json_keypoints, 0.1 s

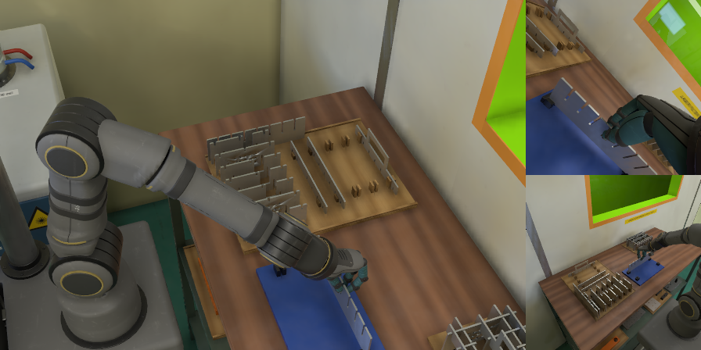R 446 -136 78, 3 1 -100, 100 0 3, 0, tips 12 34 105, 18 45 105, 4 46 105. Base. Camera 116 -702 1015, 22 65 -72, 95 -32 0
{"arm": {"points": [442.6, -137.1, 197.5, 436.5, -136.0, 77.2, 456.5, -136.0, 77.9], "thumb": [12.0, 33.9, 104.6], "index": [17.6, 44.7, 105.3], "middle": [3.6, 45.5, 105.0]}, "base": [0.0, 0.0, 0.000]}

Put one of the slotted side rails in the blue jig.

{"arm": {"points": [441.9, -137.8, 193.3, 435.8, -136.7, 73.1, 455.8, -136.7, 73.7], "thumb": [13.3, 44.5, 101.1], "index": [17.0, 36.9, 102.2], "middle": [3.2, 41.7, 102.9]}, "base": [0.1, 0.0, 0.000]}
